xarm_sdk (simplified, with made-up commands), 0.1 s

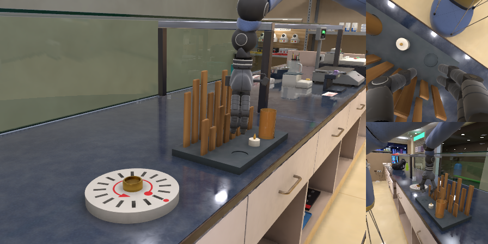R 561 -123 118, 0 4 -100, -37 93 4, 49, tips 0 -36 176, 15 36 178, -15 35 178. Base. Camera 222 863 423, 46 -84 -28, -87 -49 2
arm.set_servo_cartesian([560.8, -123.0, 118.2, 177.7, 0.6, -158.3])
arm.set_gripper_position(276)
arm.move_thumb(0.0, -36.4, 176.1)
arm.move_index(15.2, 35.6, 178.4)
arm.move_middle(-15.2, 35.3, 178.2)
base.move(0.0, 0.0, 0.0)

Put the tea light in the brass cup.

arm.set_servo_cartesian([547.2, -173.1, 115.5, 178.3, 0.5, -155.8])
arm.set_gripper_position(277)
arm.move_thumb(0.0, -36.0, 176.1)
arm.move_middle(-15.2, 35.4, 178.2)
base.move(0.0, -0.1, 0.0)
